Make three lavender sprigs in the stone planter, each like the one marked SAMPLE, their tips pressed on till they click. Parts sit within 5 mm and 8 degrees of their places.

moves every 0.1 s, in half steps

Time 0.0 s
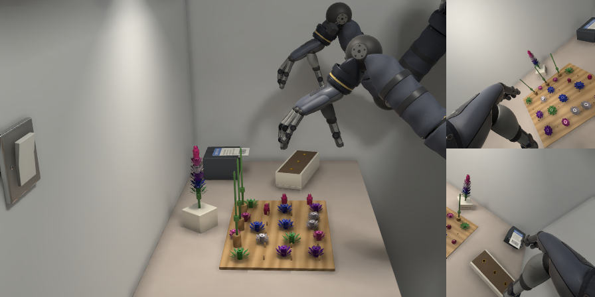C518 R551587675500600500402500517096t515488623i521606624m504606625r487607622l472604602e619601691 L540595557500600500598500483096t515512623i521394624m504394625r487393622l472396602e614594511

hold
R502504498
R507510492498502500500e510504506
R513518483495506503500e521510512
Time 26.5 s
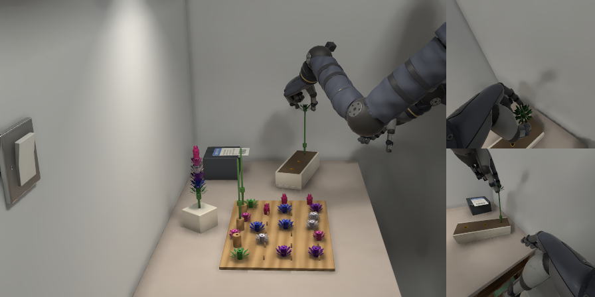C518 R607636678455586478452497587096t515488623i521606624m504606625r487607622l472604602e721603678 L556609697527590533579500438027t514482624i515424625m506455563r490457556l478458551e578591590

L500526502
L498538502
L500548500e507510492
L500556500
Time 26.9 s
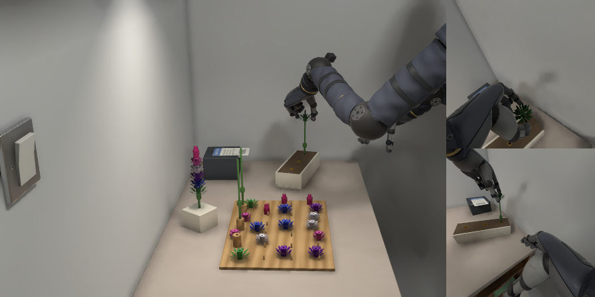C518 R607636679455586478452497587096t515488623i521606624m504606625r487607622l472604602e721603678 L556618697527590533579500438027t514482624i515424625m506455563r490457556l478458551e580593589

L496560501
L498562502
L500558502
L500548502
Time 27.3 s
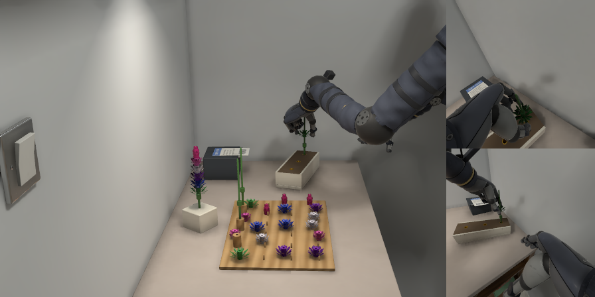C518 R607636679455586478452497587096t515488623i521606624m504606625r487607622l472604602e721603678 L555632698527590533579500438027t514482624i515424625m506455563r490457556l478458551e583596589

L500538500t501491499i502509499
L498520500t500497500i500503500
Lt500501500i500499500
Lt500502500i500498500
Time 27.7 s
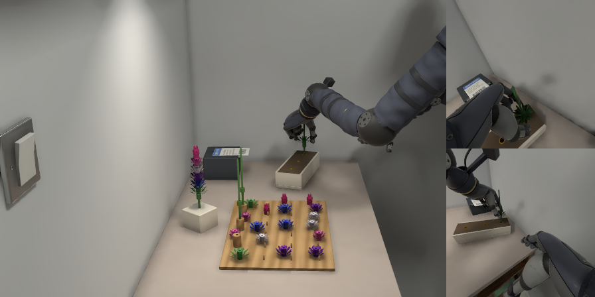C518 R607636678455586478452497587096t515488623i521606624m504606625r487607622l472604602e721603678 L555635698527590533579500438029t514483624i515423625m506455563r490457556l478458551e585597589

Lt500502500i500498500
hold
Lm500500501r500500501
Lm500501505r500502503l500500503
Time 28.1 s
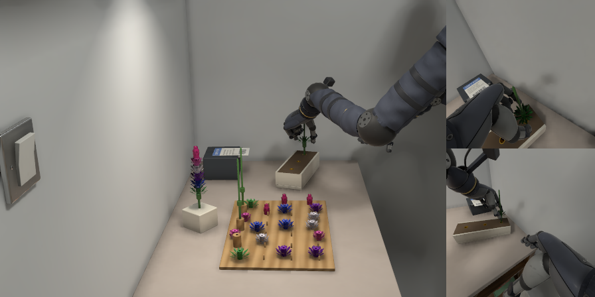C518 R607636678455586478452497587096t515488623i521606624m504606625r487607622l472604602e721603678 L555635698526590534579500438031t514485624i515422625m506455563r490457556l478458551e585597589

Lt501501500i500499500m500500506r500502506l501502505
Lm500500506r500501504l501503506
Lm500500506
L500496500r500500502l500500502
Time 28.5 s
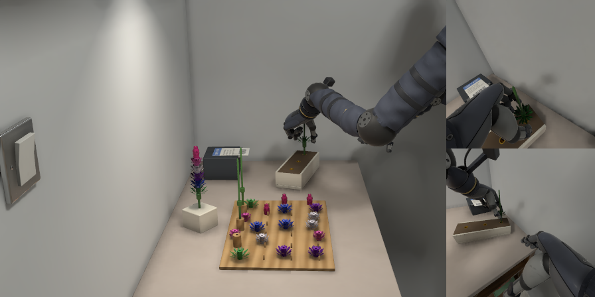C518 R607636678455586478452497587096t515488623i521606624m504606625r487607622l472604602e721603678 L555635698526590534579500438032t515485624i515421625m506456571r490459562l479461557e585597589

L500476498m500501503l500500502
L500450498r500500502
L500422498m500500501r500500502
L497404495t500499500i500501500r500500503e469474501
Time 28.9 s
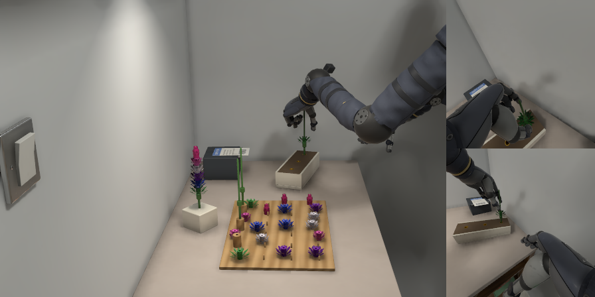C518 R607636678455586478452497587096t515488623i521606624m504606625r487607622l472604602e721603678 L555622697526590534579500438032t515485624i515421625m506457574r490459564l478461559e582595589

L492408473t501495500i501505500m500500499r500500501e466474483
L486426448t500499500i500501500m501500500r500500501
L481466422m500500501
L477504405m500500501
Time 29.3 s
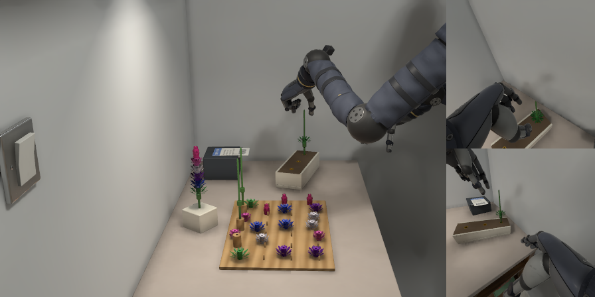C518 R607636679455586478452497587096t515488623i521606624m504606625r487607622l472604602e721603679 L551610684526591534579500439029t515484624i515422625m506457575r490460566l478461559e576592581

L475524397
L477528398
L478528400
L476528401
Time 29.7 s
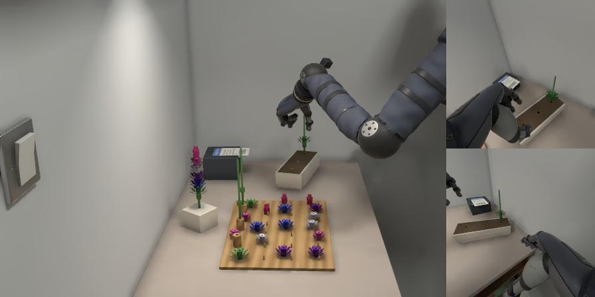C518 R607636678455586478452497587096t515488623i521606624m504606625r487607622l472604602e721603679 L546616662526590534579500438030t515484624i515422625m506457575r490459566l478461559e578595560

L476528401
L476530401
L476530401
L476532403e518474414
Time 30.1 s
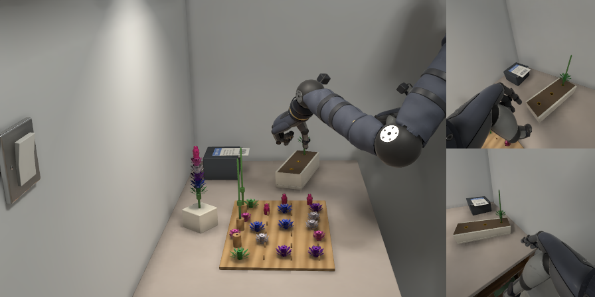C518 R607636678455586478452497587096t515488623i521606624m504606625r487607622l472604602e721603679 L541623640526590534579500438030t515484624i515422625m506457575r490459566l478461559e582593540

L478532402
L476534403
L476536403
L476538403
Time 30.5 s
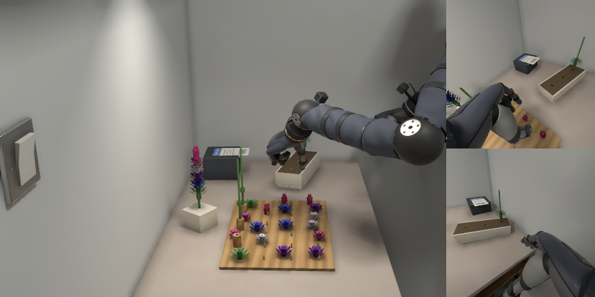C518 R607636678455586478452497587096t515488623i521606624m504606625r487607622l472604602e721603679 L536629621526590534579500438030t515484624i515422625m506457575r490459566l478461559e587586523

L476538403
L479538404
L479538404
L477538407498500500500
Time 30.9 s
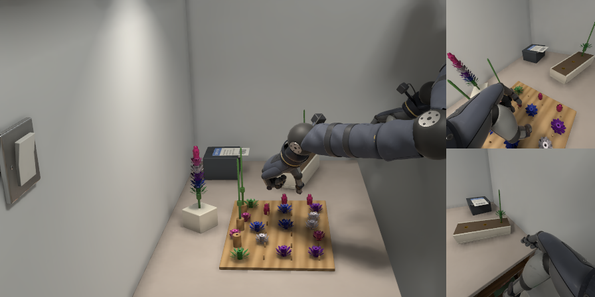C518 R607636678455586478452497587096t515488623i521606624m504606625r487607622l472604602e721603679 L531639597526590534579500438030t515484624i515422625m506457575r490459566l478461559e592580512

L480544418
L486548436
L492542465
L498532490
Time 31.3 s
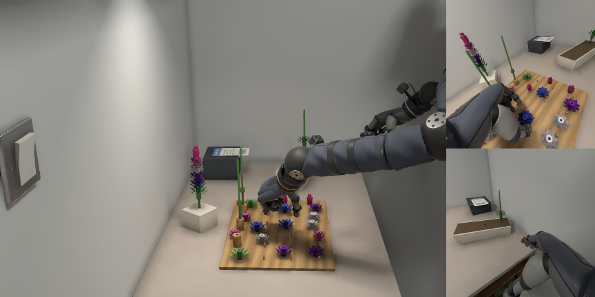C518 R607636678455586478452497587096t515488623i521606624m504606625r487607622l472604602e721603678 L528648586526591533579500438030t515484624i515422625m506457575r490459566l478461559e595580510

L500518500
hold
hold
L500514502
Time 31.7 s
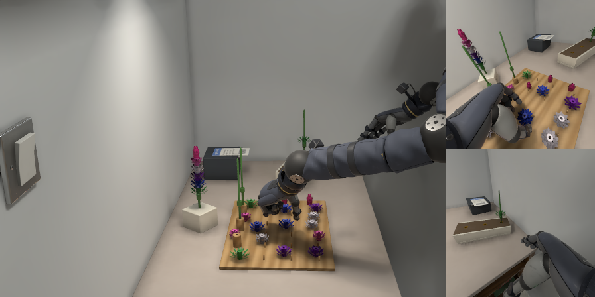C518 R607636678455586478452497587096t515488623i521606624m504606625r487607622l472604602e721603678 L528649586526591533579500438030t515484624i515422625m506457575r490459566l478461559e595581511

L500530502
L500532502
L500522500
L500512500
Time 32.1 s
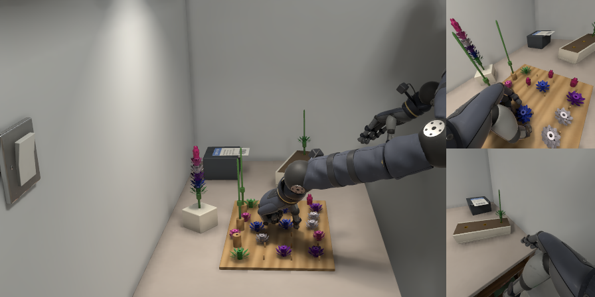C518 R607636678455586478452497587096t515488623i521606624m504606625r487607622l472604602e721603678 L528656586526591533579500438030t515484624i515422625m506457575r490459566l478461559e596585514

hold
hold
Lt500496500i500504500
Lt500495500i500505500
Lt500495500i500505500
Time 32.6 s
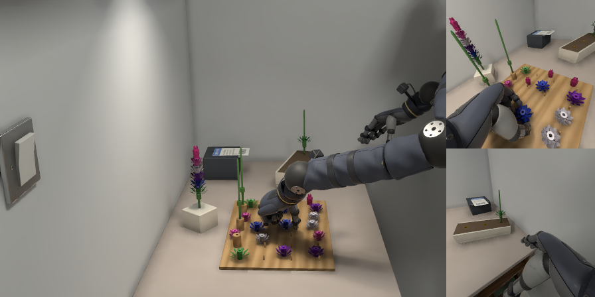C518 R607636678455586478452497587096t515488623i521606624m504606625r487607622l472604602e721603678 L528656586526591533579500438024t515481624i515426625m506457575r490459566l478461559e596585514

Lt500496500i500505500
Lt500497500i500505500
Lt500501500i500501500
Lt500495499i501505499m500500499r500500499
Lt500490498i501509498m500500497r500500497l501500497
